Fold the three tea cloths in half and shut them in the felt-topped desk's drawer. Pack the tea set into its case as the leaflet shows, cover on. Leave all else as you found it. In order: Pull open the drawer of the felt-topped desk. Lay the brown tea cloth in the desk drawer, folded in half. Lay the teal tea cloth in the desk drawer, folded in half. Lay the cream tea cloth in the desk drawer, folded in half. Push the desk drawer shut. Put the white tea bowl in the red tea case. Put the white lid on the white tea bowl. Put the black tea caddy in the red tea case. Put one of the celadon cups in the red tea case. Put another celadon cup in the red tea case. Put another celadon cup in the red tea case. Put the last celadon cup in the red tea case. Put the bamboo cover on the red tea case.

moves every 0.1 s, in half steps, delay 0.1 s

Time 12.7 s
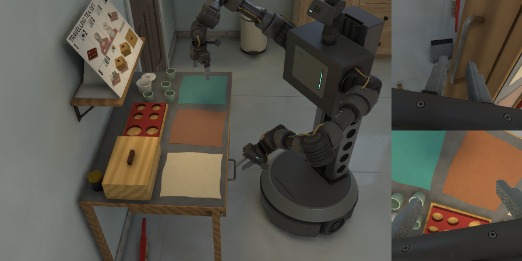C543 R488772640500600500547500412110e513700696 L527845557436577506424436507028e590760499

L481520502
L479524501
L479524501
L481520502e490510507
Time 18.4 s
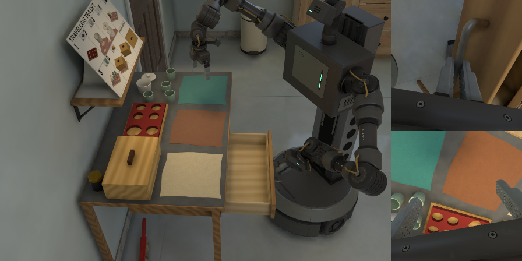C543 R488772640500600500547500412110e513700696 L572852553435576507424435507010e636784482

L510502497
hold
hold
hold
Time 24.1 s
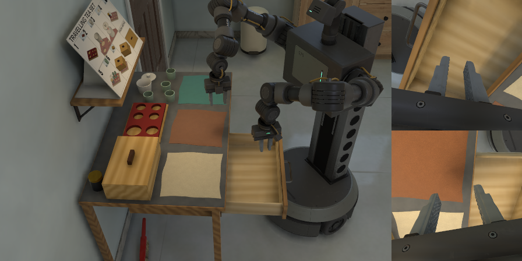C543 R506791605500600500599500517050e515701665 L552806546501600500402501481023e594709510

R502502495 L484486503
R501500497500498500500
R500500500
hold
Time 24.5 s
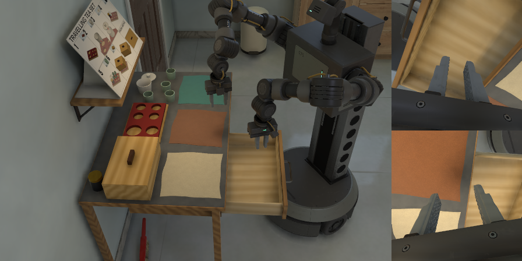C543 R507791604500600500598500520050e515701663 L549803547500600500402500480023e593707512

hold
B500500497
B500500485
B500500468
L497500504 B500500451
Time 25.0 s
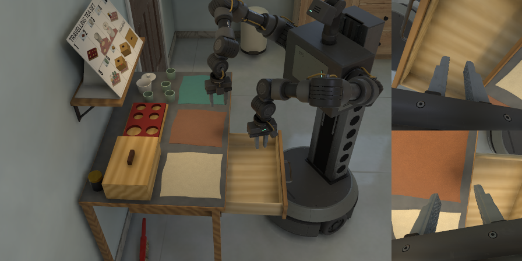C543 R506791607500600501598500518050e517701668 L546803549500600500402500483023e588707514

R498500505 B500500440
R498500505 L498498505 B500500433
B500500432
B500500438
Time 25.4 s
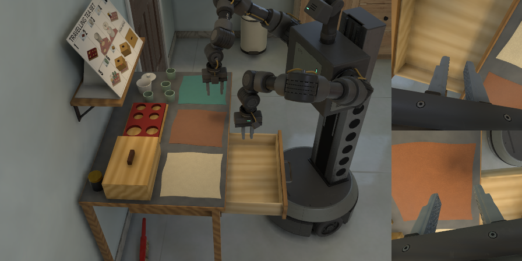C543 R503791628500600500600500502050e522701685 L534803565500600500400500498023e571707522

B500500448
L501500497 B500500462
B500500481
R502500495
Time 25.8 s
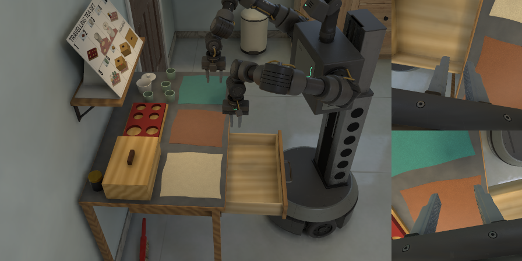C543 R503791651500600500599500486050e532701704 L523803583500600500401500514023e553707535

L502500495
hold
hold
hold
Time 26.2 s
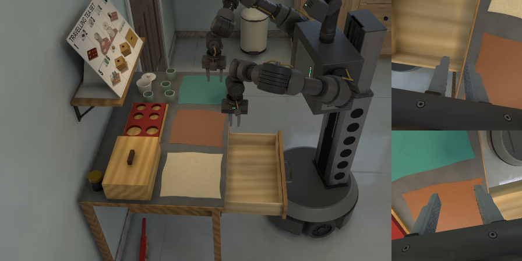C543 R504791650500600500599500486050e532701703 L524803582500600500401500514023e554707535

R496506495 L490502503500500500527
R492512488 L478506504
R485526478 L460514508
R478536473 L442518513
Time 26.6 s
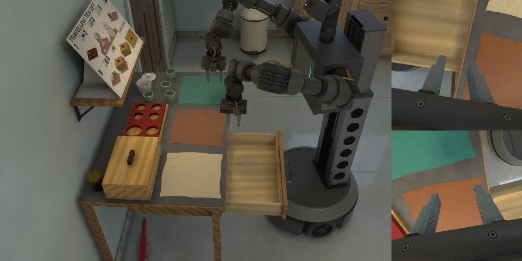C543 R503792649500600500599500486050e531702702 L522804583500600500401500514040e553708536

R470546466 L424524517
R466552461 L413526517
R466556457 L408528520
R465556455 L408528520e467534569
